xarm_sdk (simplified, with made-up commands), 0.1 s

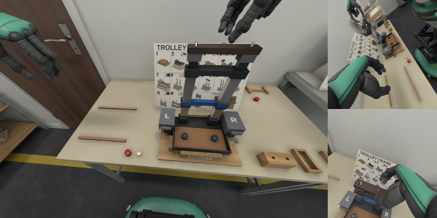R 470 -104 1134, 2 32 -95, 100 -4 1, 42, tips 15 18 124, 23 75 126, 7 75 125, -10 40 66, -21 39 59. L 408 335 1061, 0 0 -100, -17 99 0, 38, tips 15 -20 125, 24 -73 125, 7 -74 126, -10 -40 66, -21 -39 60. Base. Head 5 35. Camera 190 8 1196, 66 7 -75, 9 -100 -2
right.set_servo_cartesian([470.3, -104.1, 1133.7, 179.5, -18.6, 88.1])
right.set_gripper_position(370)
right.move_thumb(15.1, 18.5, 124.0)
right.move_index(23.2, 75.4, 125.7)
right.move_middle(6.5, 75.2, 124.9)
right.move_ring(-9.9, 39.9, 65.7)
right.move_little(-21.5, 39.4, 59.5)
left.set_servo_cartesian([407.8, 335.1, 1061.0, -179.9, 0.1, -170.3])
left.set_gripper_position(339)
left.move_thumb(15.4, -20.1, 124.6)
left.move_index(23.7, -73.3, 125.4)
left.move_middle(6.7, -73.6, 125.6)
left.move_ring(-10.0, -40.0, 65.7)
left.move_little(-21.0, -39.3, 59.7)
base.move(0.0, 0.0, 0.0)
head.move(5.1, 34.6)

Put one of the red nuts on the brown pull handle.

right.set_servo_cartesian([469.5, -105.4, 1141.4, 179.5, -18.6, 88.1])
right.set_gripper_position(369)
right.move_thumb(15.3, 18.6, 124.0)
right.move_index(23.1, 75.6, 125.6)
right.move_middle(6.5, 75.2, 124.8)
right.move_ring(-9.9, 40.0, 65.3)
right.move_little(-21.0, 39.2, 59.4)
left.set_servo_cartesian([407.9, 335.0, 1061.1, -179.9, 0.1, -170.3])
left.move_thumb(15.5, -19.5, 124.6)
left.move_ring(-10.1, -40.3, 65.0)
left.move_little(-20.8, -39.3, 59.8)
